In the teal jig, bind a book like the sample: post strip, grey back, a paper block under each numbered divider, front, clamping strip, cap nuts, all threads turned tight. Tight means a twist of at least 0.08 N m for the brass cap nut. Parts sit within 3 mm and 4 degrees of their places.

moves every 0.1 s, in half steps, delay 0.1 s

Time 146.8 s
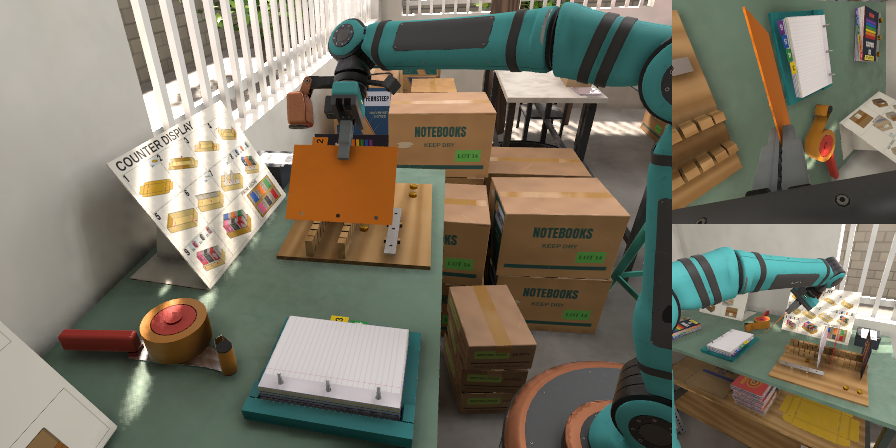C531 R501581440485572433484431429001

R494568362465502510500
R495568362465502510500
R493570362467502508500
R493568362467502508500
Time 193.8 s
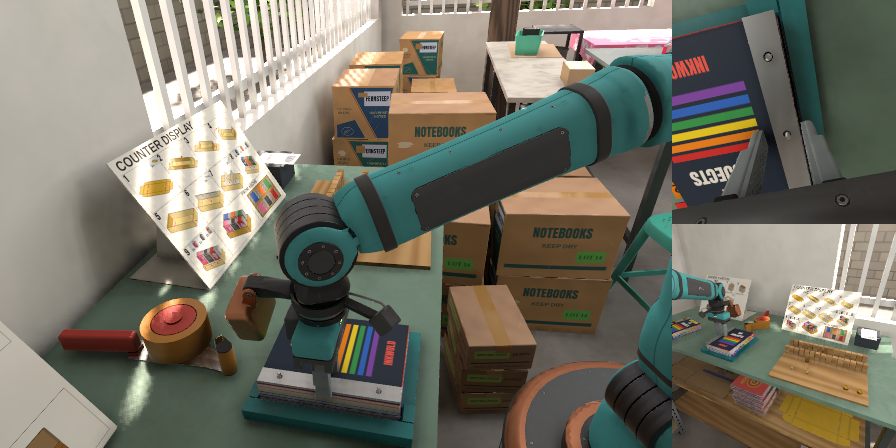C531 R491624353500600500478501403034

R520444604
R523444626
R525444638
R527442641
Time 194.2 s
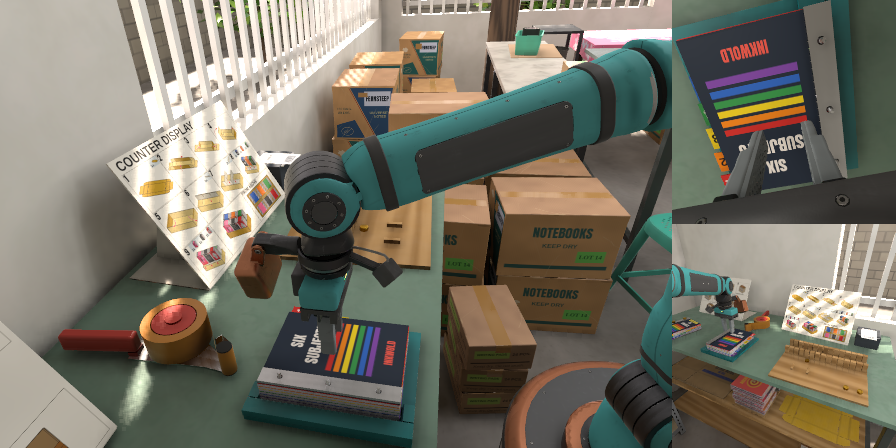C531 R493616367500600500478500402034

R528442643500498500500
R528446643
R528448645
R529458645502498500500
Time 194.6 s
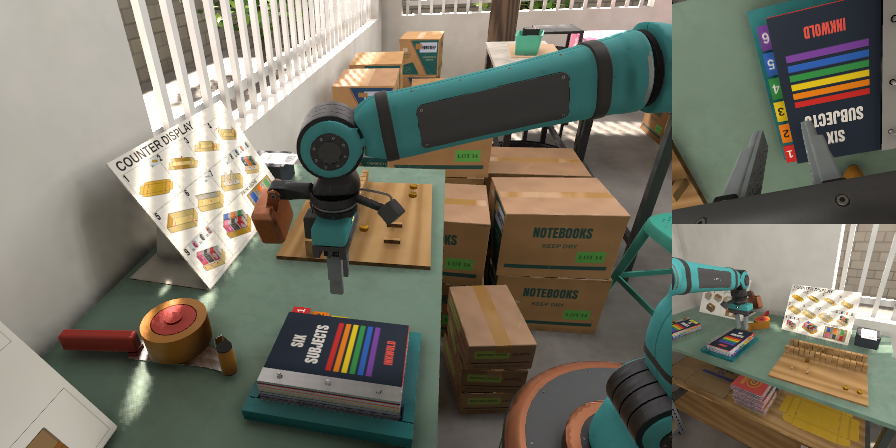C531 R497607389500600499479500402034

R529470645
R528492643
R528514643502498500500
R526532644
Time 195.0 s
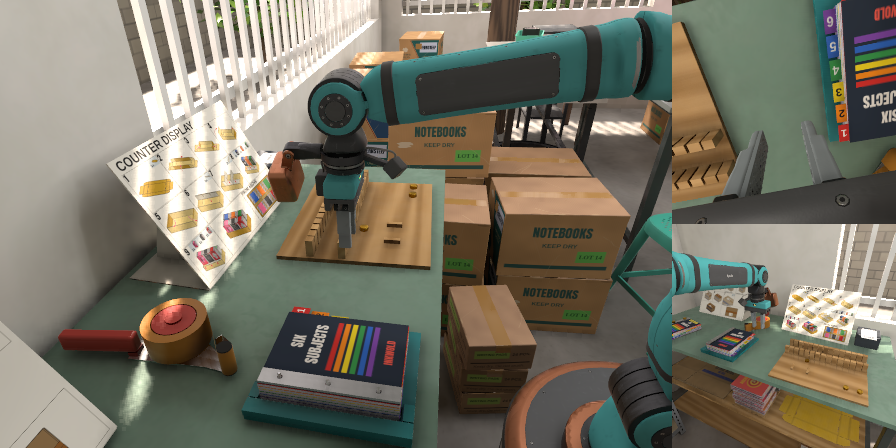C531 R501602411500600500480500402034

R527544643
R527550644502498500500
R528554643
R526554644
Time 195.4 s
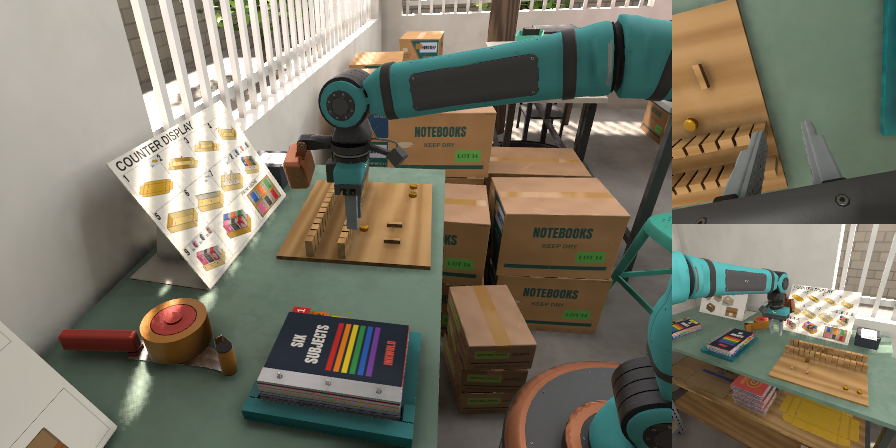C531 R505609436500600500481500402034

R528556643502498500500
R526556636
R523560622
R518558598
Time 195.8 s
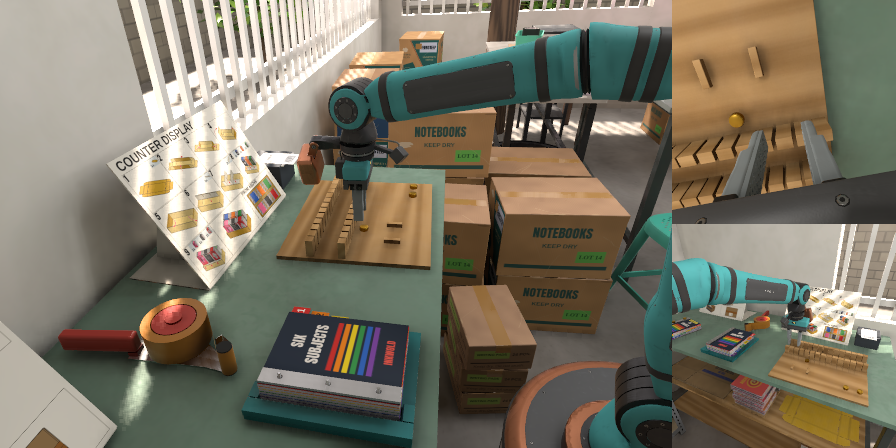C531 R509617456500600500481500402034

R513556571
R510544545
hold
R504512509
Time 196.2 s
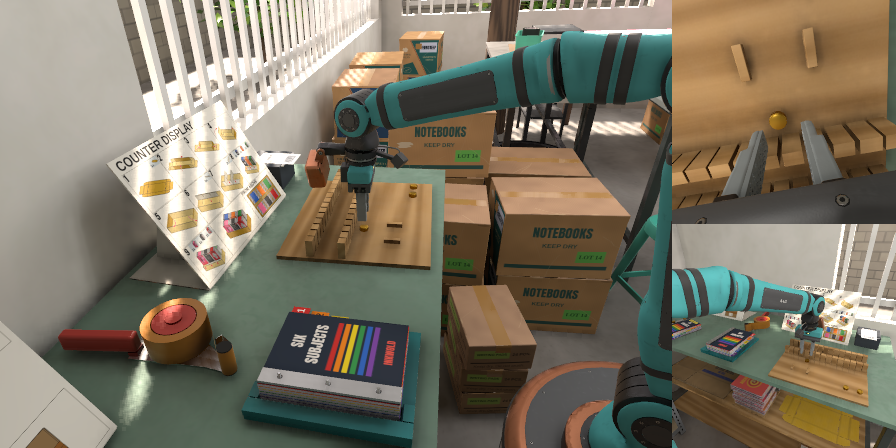C531 R511625469500600500482500402034

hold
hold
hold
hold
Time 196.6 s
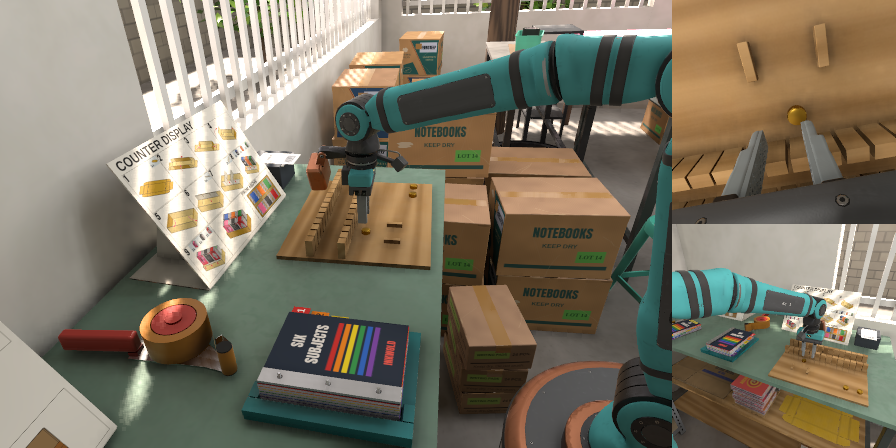C531 R511627470500600500482500402034

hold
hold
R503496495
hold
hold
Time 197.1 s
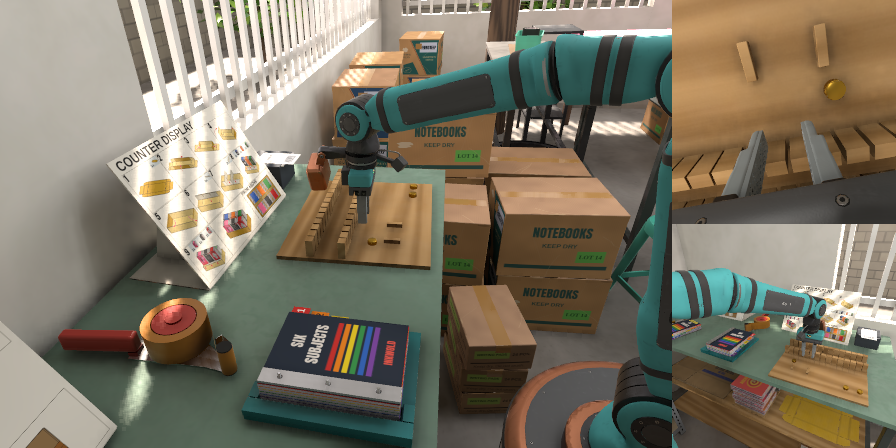C531 R511627470501600500482500402034

R502496498
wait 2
R507498480
R511498461
R516496442500498502500
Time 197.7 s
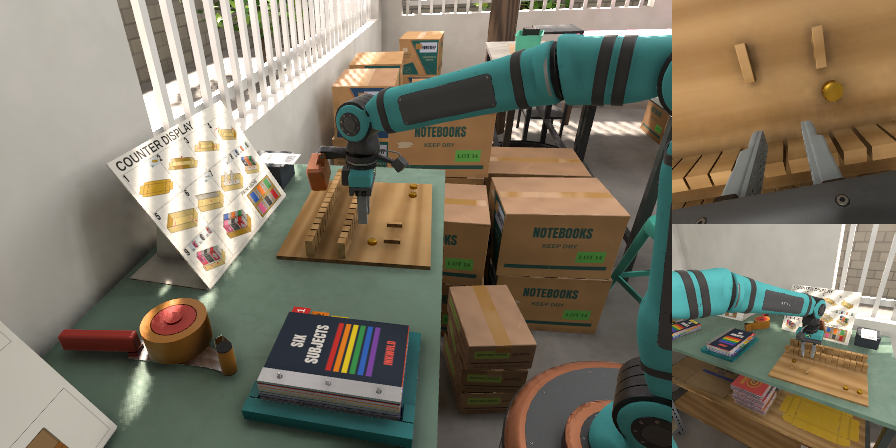C531 R512627469501600500482500402034

R518496434
R518496432
R515498436
R512498453
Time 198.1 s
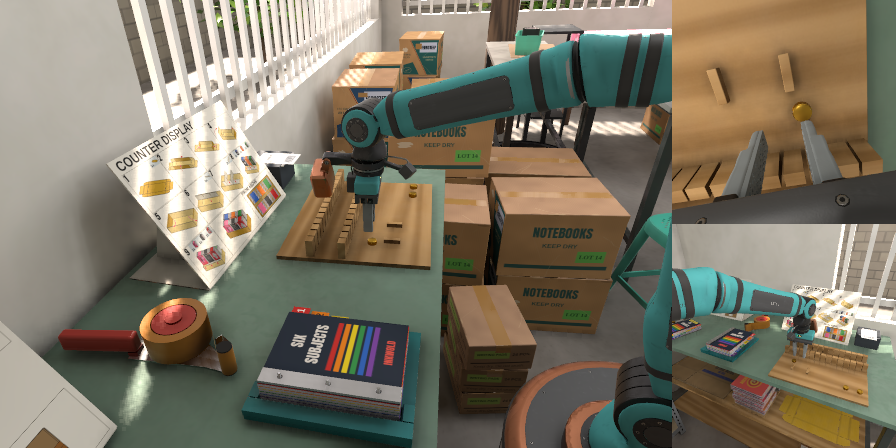C531 R514627459500600501483501402034

hold
hold
hold
hold
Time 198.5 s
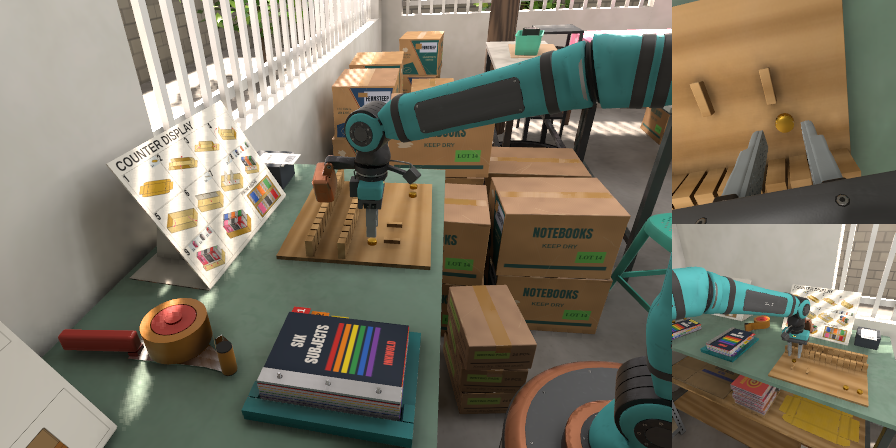C531 R515627455500600500483500402034

R502508498
R502520498
R502530498
R502534498
R502532498
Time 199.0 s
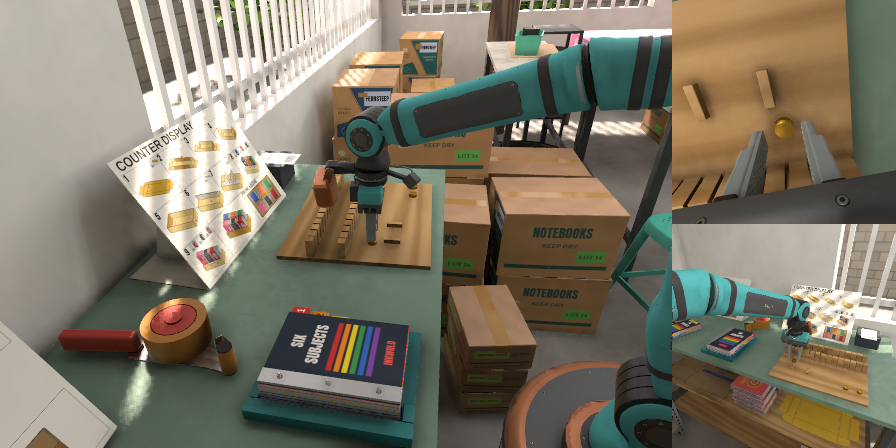C531 R515630455500600500483500402034

R500528500
hold
R502508500
hold
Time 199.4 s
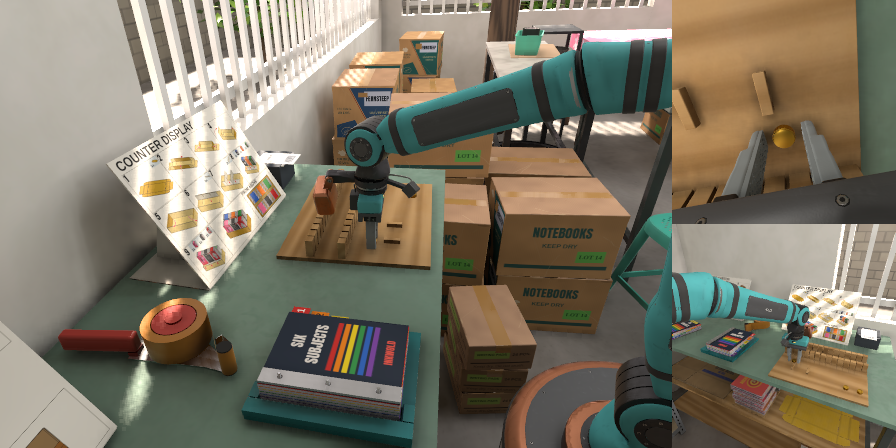C531 R515635455500600500483500402034

R502498498500500500479
hold
hold
hold
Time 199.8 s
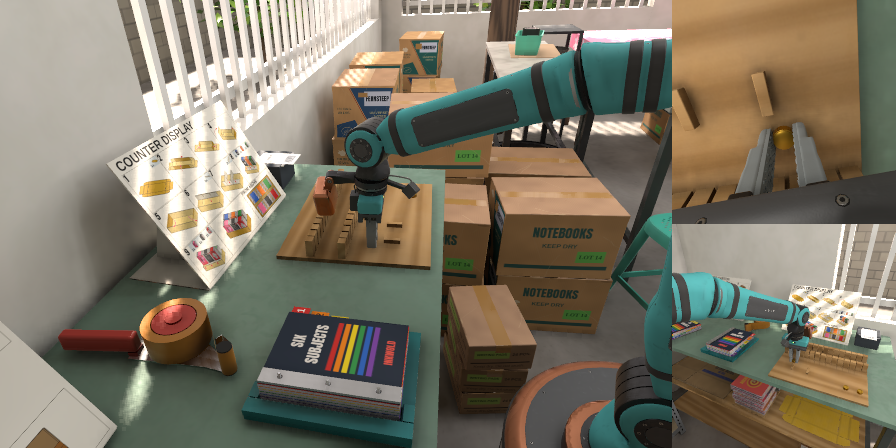C531 R515635455500600500483500402019

R502496498
R503486491500498500500
R501476482500494500500
R499464462500486500500
R498460441500478500500
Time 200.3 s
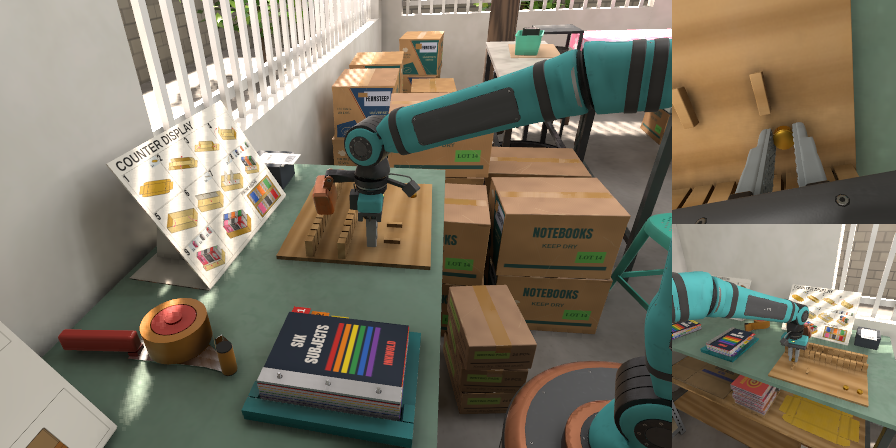C531 R515633454500600500484500401019

R496456416500468500500
R496456396500460500500
R495456384498454500500
R494458378498452500500
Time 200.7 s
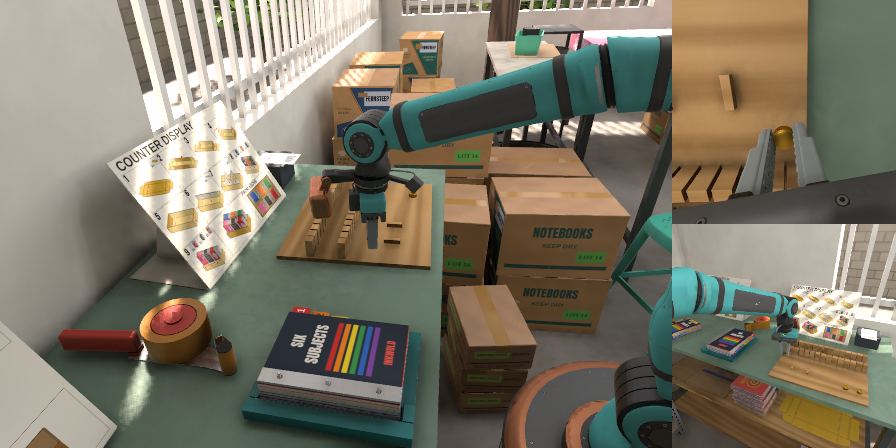C531 R514627441500600501501501400019

R494456376498450500500
R494458373498450500500
R494458373498450502500
R493458372498450501500
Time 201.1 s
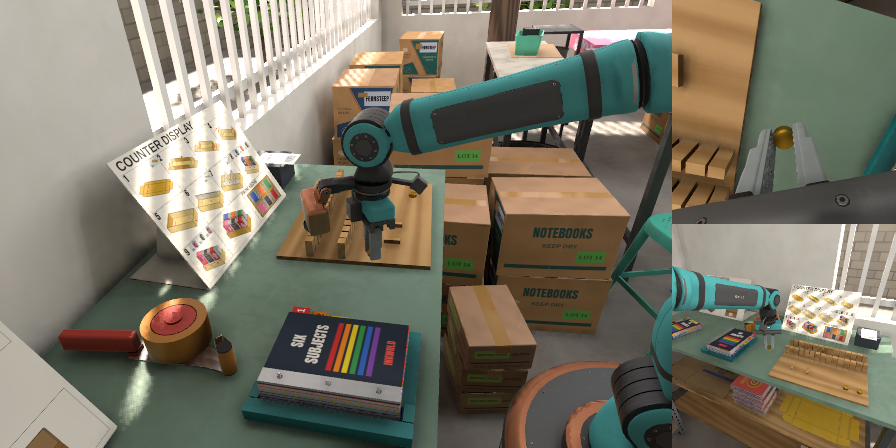C531 R513621422500600500527500404019

R493464372499450502500
R493470372500450500500
R493478372500450500500
R494486373498450499500
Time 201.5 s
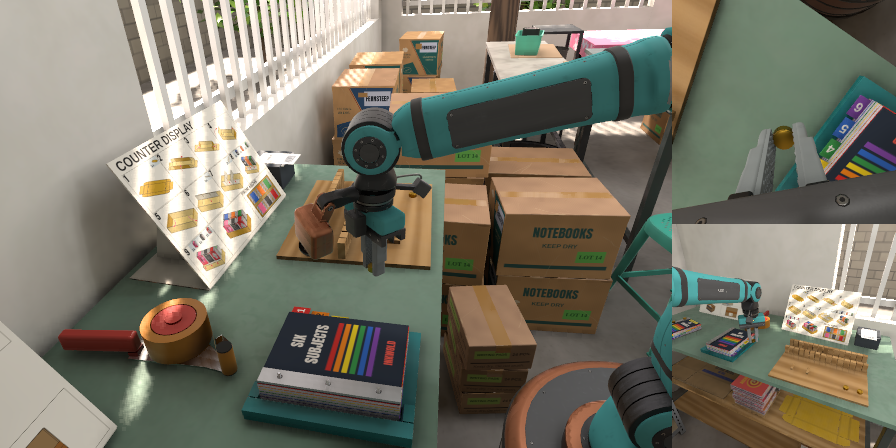C531 R511616403500600501552501415019

R493494373498450499500
R494500372497450500500
R491504373497450500500
R492506373497448500500
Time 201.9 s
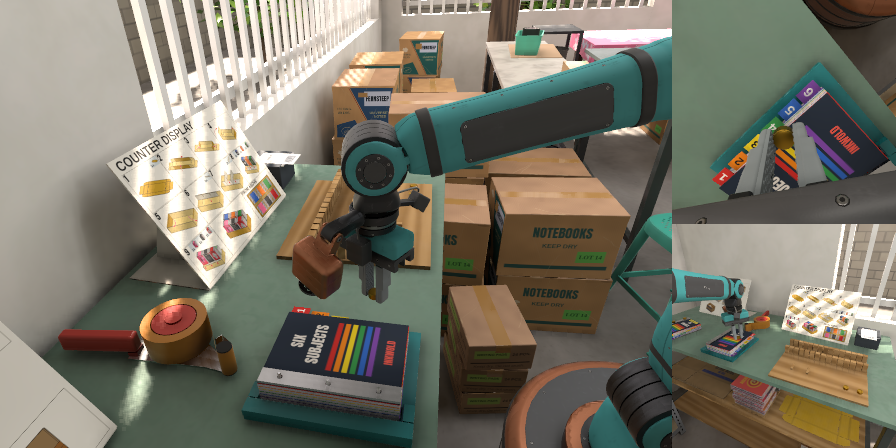C531 R510615383500600501573500432019

R493506373498448501500
R494506374498450501500
R494504377498452501500
R494504387499456498500
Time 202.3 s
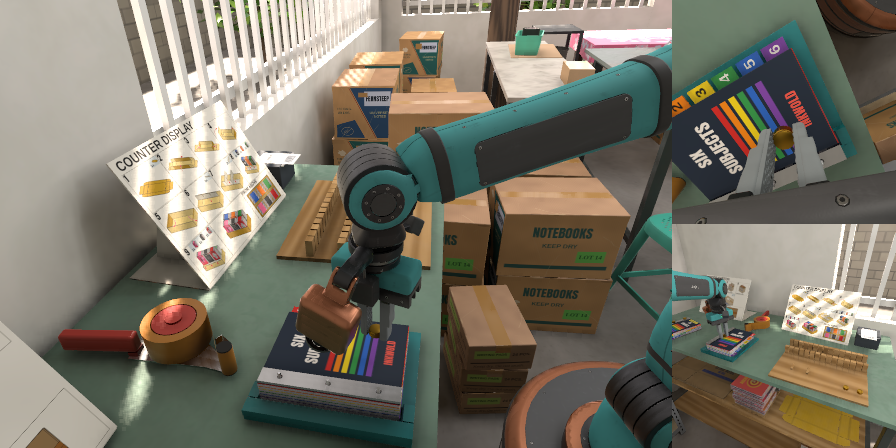C531 R509616362499600500590501457019

R495504401499462498500
R496504420499468498500
R499502448498478501500
hold
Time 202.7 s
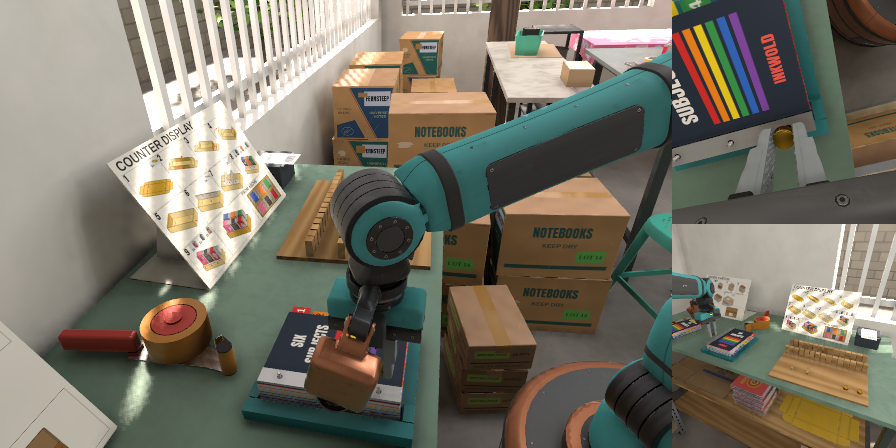C531 R508617349500600501596500473019

R501498489
hold
hold
hold
hold
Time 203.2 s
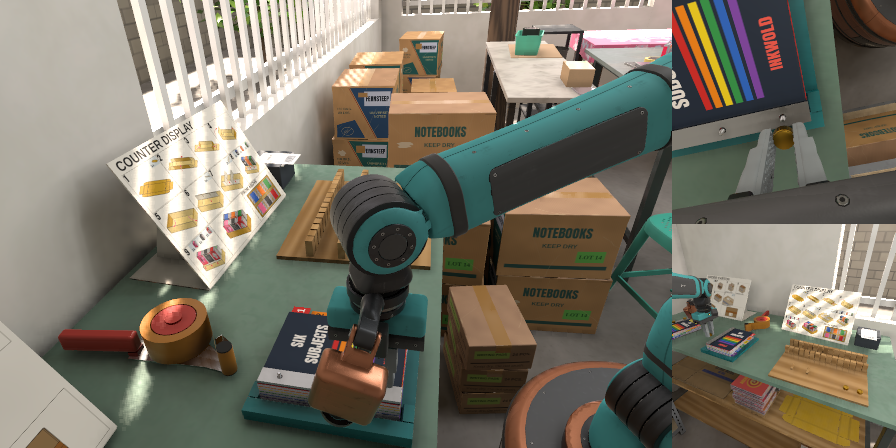C531 R508617346500600500597500476019

hold
R500498502
R501498504
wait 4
R502504501
R503512503
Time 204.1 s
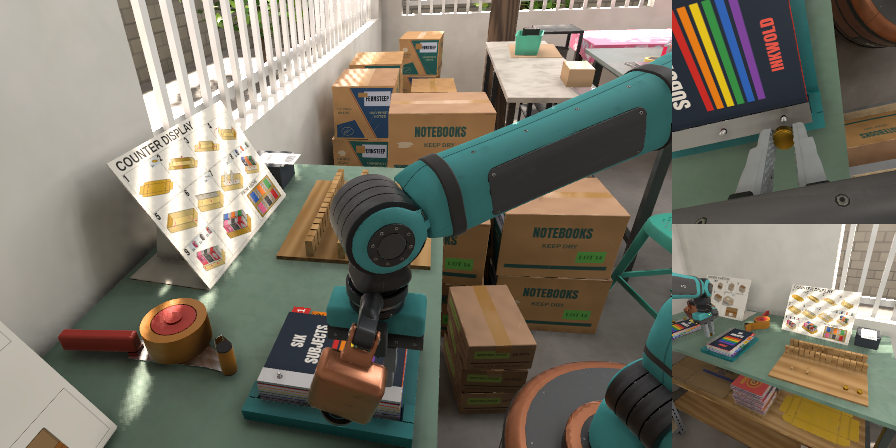C531 R507617347500600500597500476019

R503520505
R504524507
R503524505
R505522505
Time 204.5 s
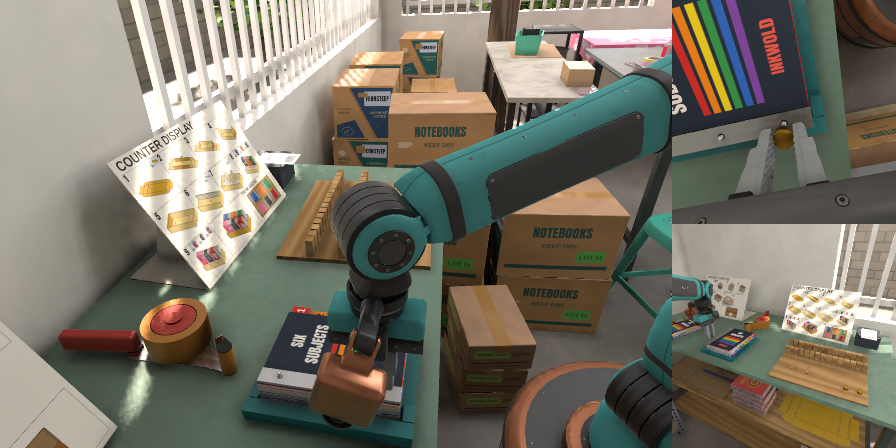C531 R508620347500600500597500476019

R505516503
R502512501
hold
R500502500500508500500
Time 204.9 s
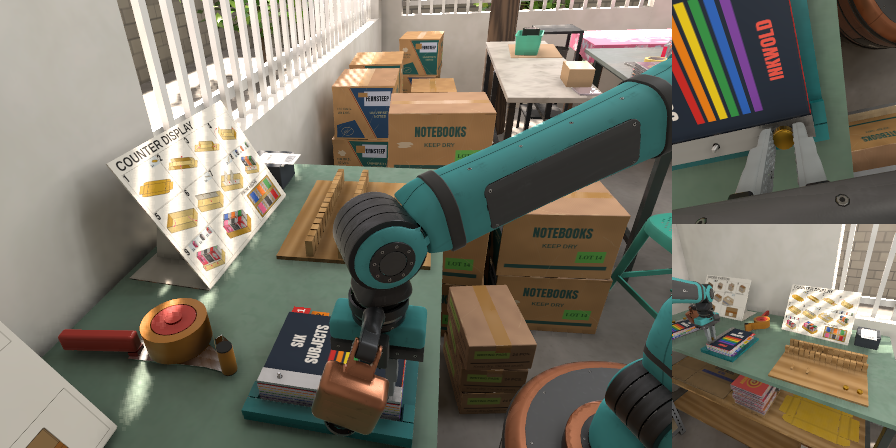C531 R508623348500600500597500476019

R502500500500544500500
R502500500500588500500
R502500499500622500500
R502500499500640500500
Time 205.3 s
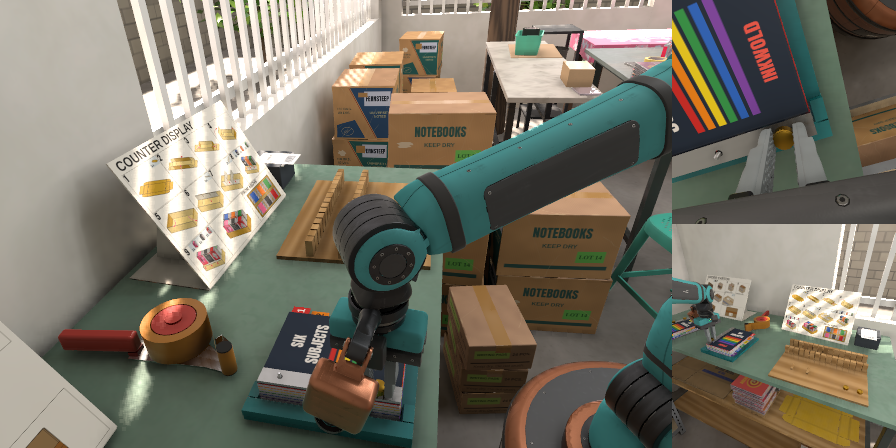C531 R508623348500600500592500460018

R501500502500646500500
R501500501500648500500
R502500501500650500500
R502498501502650501500
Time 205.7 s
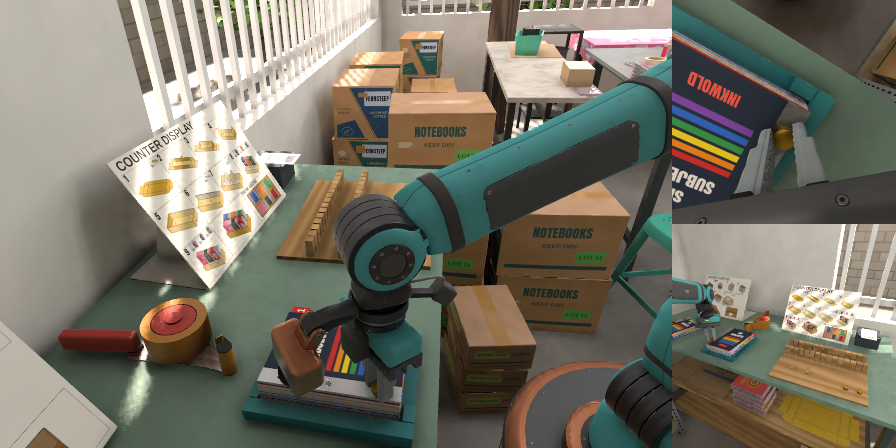C531 R508623348500600500539500408018

R500498500502650500500
R500498500502650500500
R500498502500648500500
R501498502500648500500
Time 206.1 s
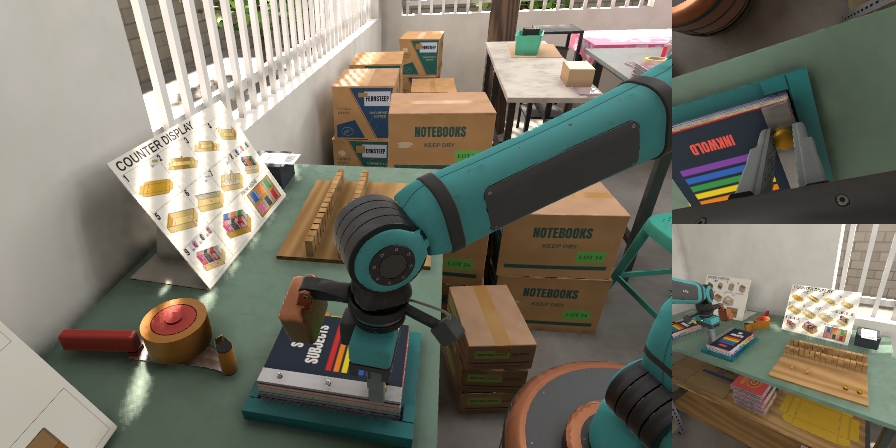C531 R508623348500600500461500408018

R501498502500648500500
R501498501501648499500
R502498501503648499500
R502498501503648499500
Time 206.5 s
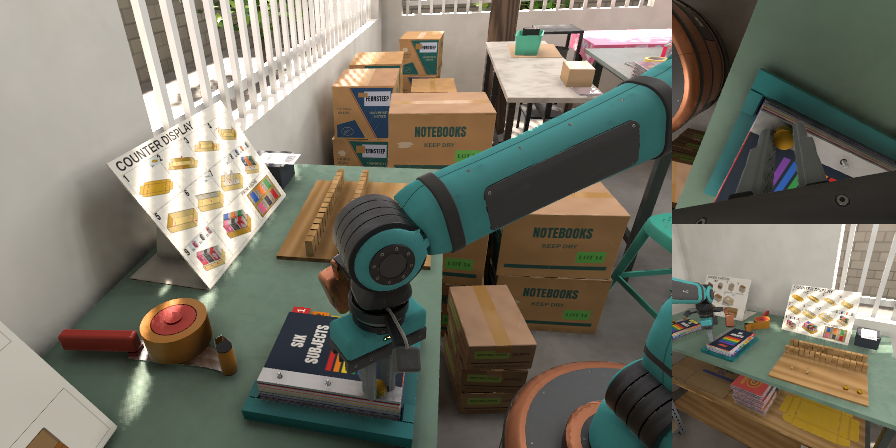C531 R508623348500600500407500463018

R502498502500648500500
R502498502500650500500
R502498502500650500500
R503498501500642500500
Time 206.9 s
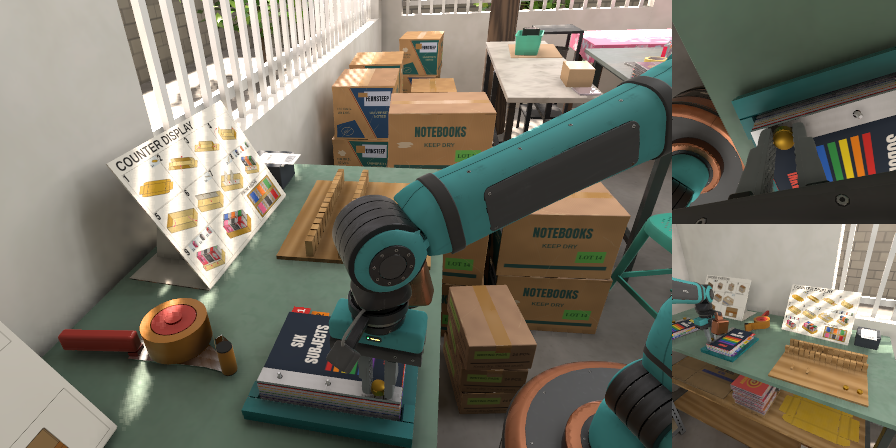C531 R508623348500600500409500540018

R503498500500604500500
R501498501500560500500
R503498502500526500500
hold
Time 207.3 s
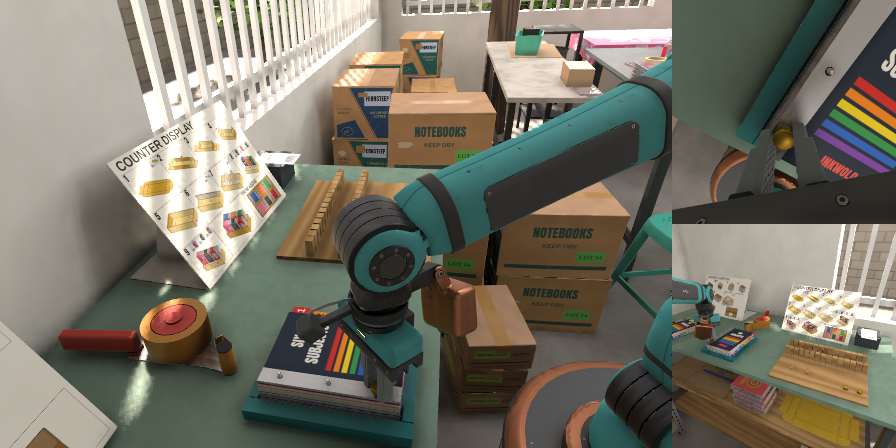C531 R508624348500600500450500586018

hold
hold
R502498501500500500510
hold
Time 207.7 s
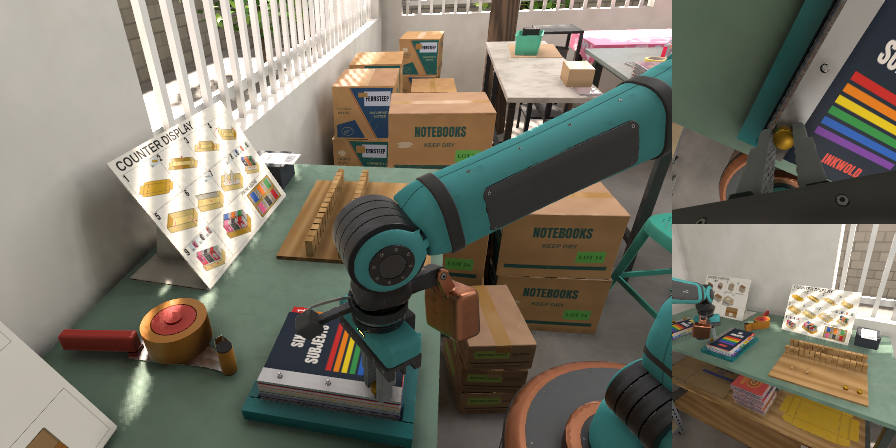C531 R508624348500600500453500588018

R502498501
hold
R502498501500492500500
R502498501500456500500
R502498501500412500500
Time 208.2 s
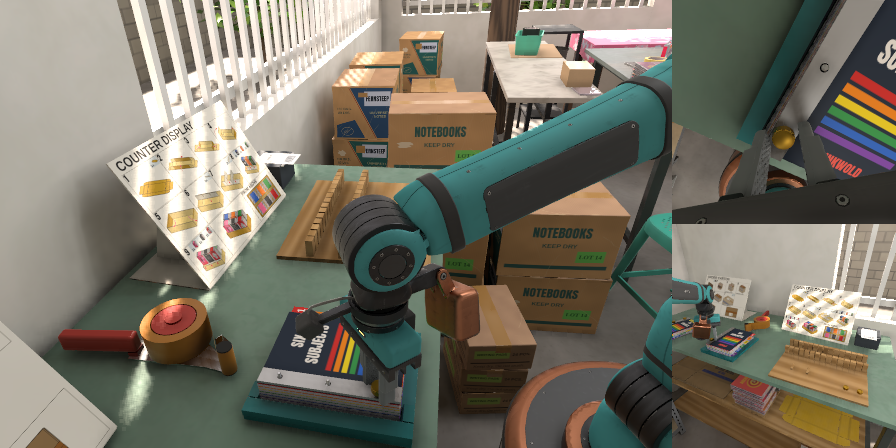C531 R508624348500600500451500587028

R502498501500378500500
R503498500500360500500
R503498500500356500500
R502498499500354500500
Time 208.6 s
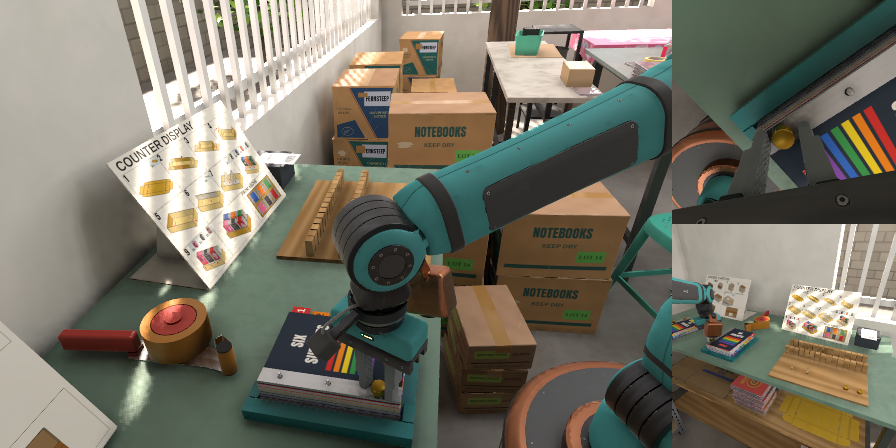C531 R508624348500600500414500552028

R502498499500352500500
R502498500500352500500
R502496500500352502500
R502496500500352502500
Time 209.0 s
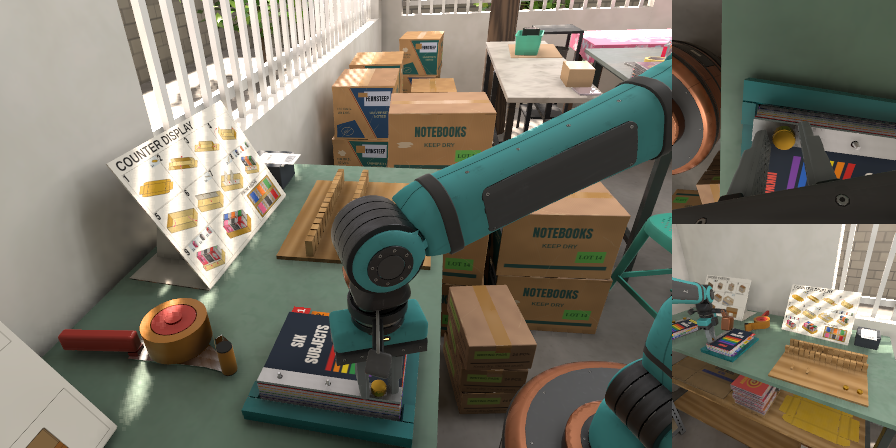C531 R508624348501600500403501476028

R502496501499352502500
R502498501500352500500
R501498501500352500500
R501498502500352500500
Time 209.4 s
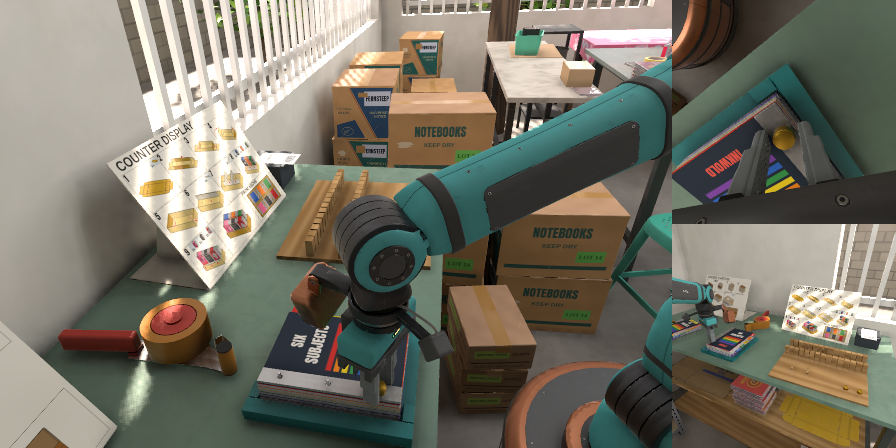C531 R508624348500600500449500414028

R503498501500352500500
R502498502498352500500
R502498500498352500500
R502498501498352499500
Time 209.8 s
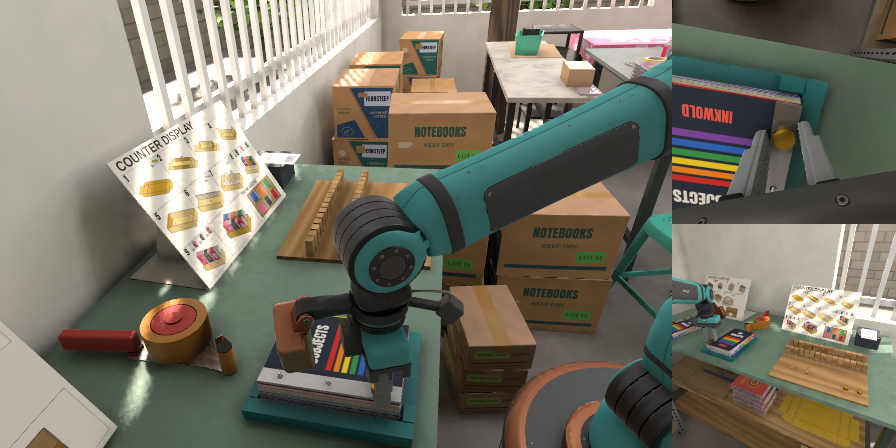C531 R508624348500600501526501403028

R502498501500352500500
R502498501500352500500
R501498502500354500500
R501498502500354500500
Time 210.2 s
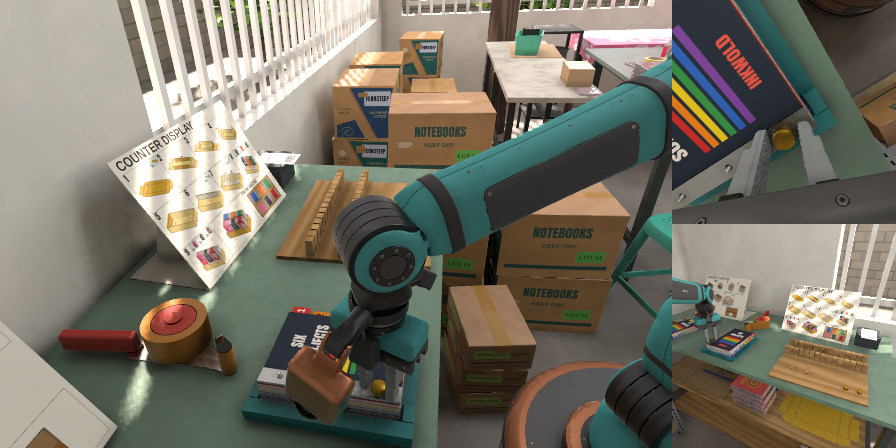C531 R508624348500600500587500451028

R502498499500352500500
R502498500500352498500
R502498500500352498500
R502498501501352498500
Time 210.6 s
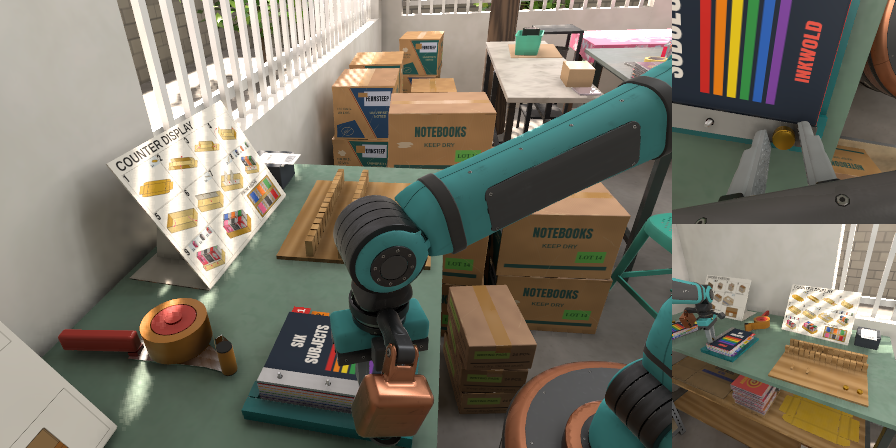C531 R508624348500600500596500527028

R502498501500352500500
R502496501500360500500
R501496502500396500500
hold
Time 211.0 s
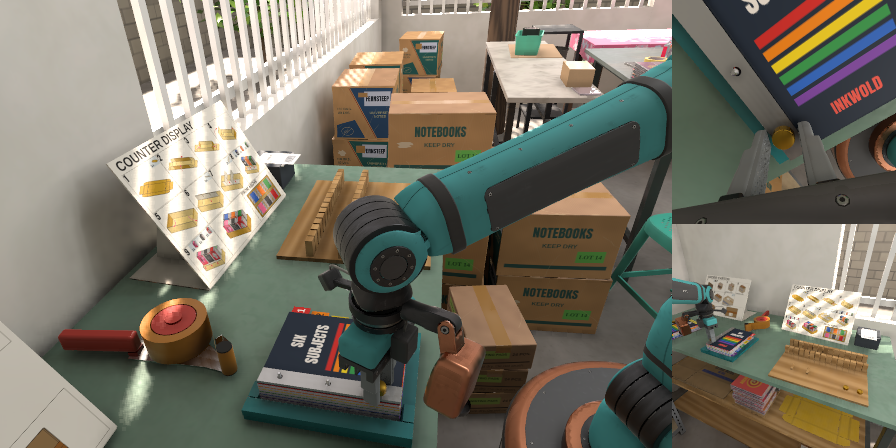C531 R508624348500600500549500587028

hold
R502498499500492500500
hold
hold
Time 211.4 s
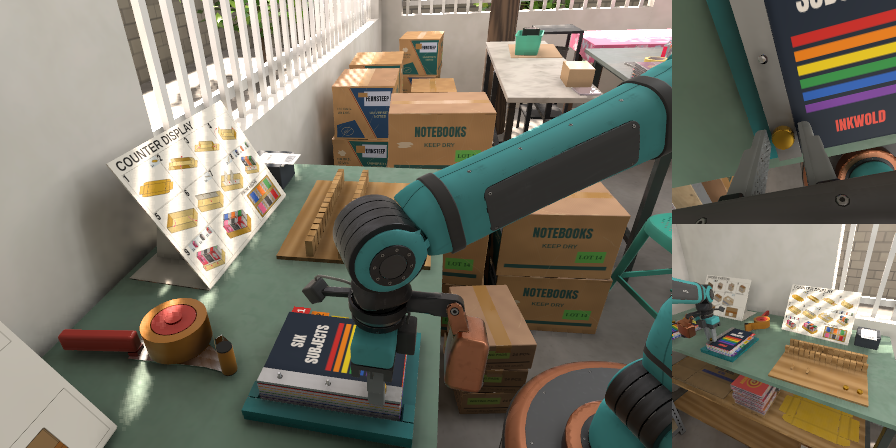C531 R508624348500600500524500597028

hold
R500496500
R500494500500500498485
hold
hold
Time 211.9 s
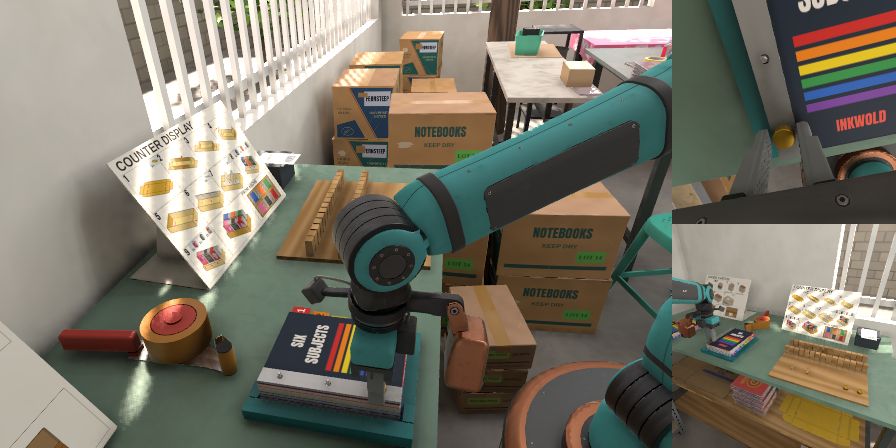C531 R508623348501600500524500597018

hold
R500496502499502502500
R500496502499516502500
R500498502500536500500
R501498502500574500500
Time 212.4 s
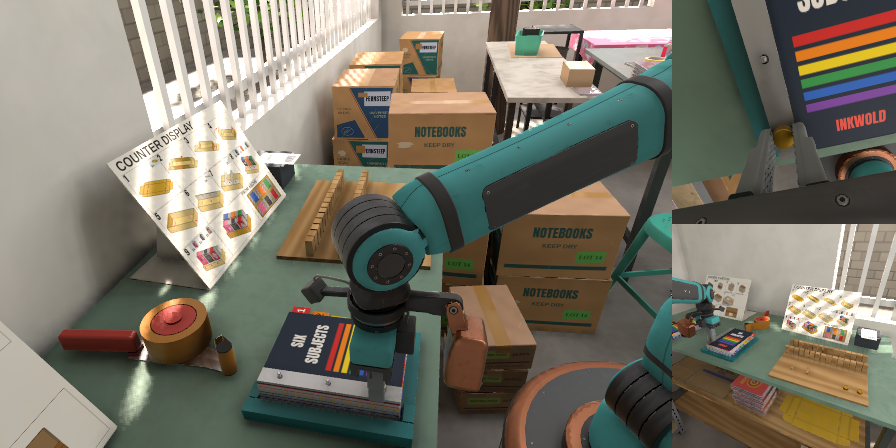C531 R508623348500600500525500597018

R501498502500610500500
R501498502500636500500
R501498502500650500500
R501498501500654500500
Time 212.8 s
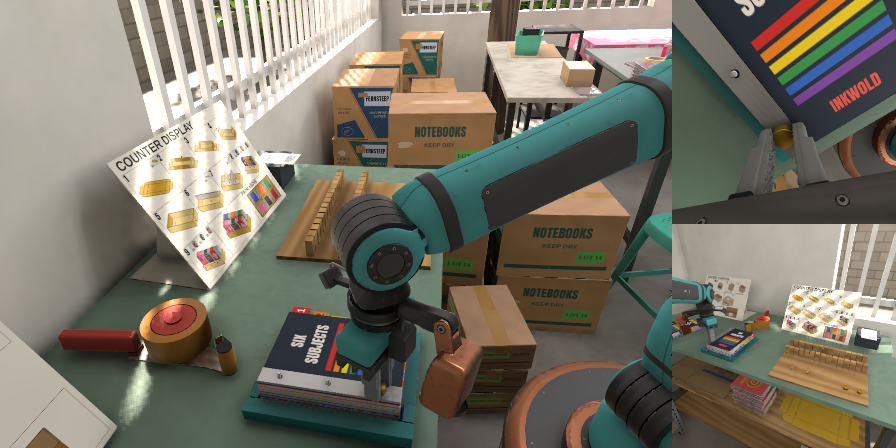C531 R508623348501600500567500574018

R502498501502656501500
R502498501502656501500
R502496500502654500500
R502496500500654500500
